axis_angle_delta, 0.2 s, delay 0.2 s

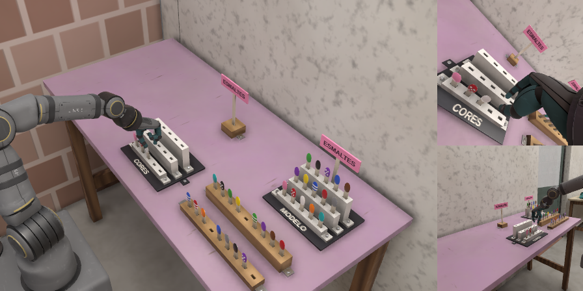R 460 171 111, 0 1 -100, 100 -9 0, 9, tips 13 24 104, 13 54 106, 5 37 59. Base. Camera -12 -828 1046, 44 61 -66, 81 -58 0

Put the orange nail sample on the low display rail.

position: -0.2 -11.4 -0.9; rotation: -0.14 0.06 0.99 2.2; gripper: 0.8; thumb: 0.0 0.1 0.0; index: 0.0 0.0 0.0; middle: 0.0 0.0 0.3
base: 0.0 0.0 0.0
